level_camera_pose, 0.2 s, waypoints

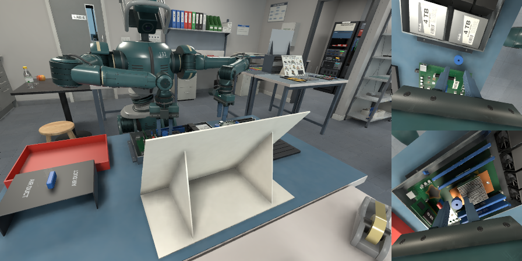R -111 355 691, 0 100 1, 99 0 16, 33. L 145 340 858, -1 100 0, -43 0 90, 33. Base. Camera 419, 2 44 90, 100 -5 0
R472589423500600501599500516033 L536585465499600500457500590033 B500500500

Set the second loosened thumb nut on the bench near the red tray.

R472589423500600501596500472033
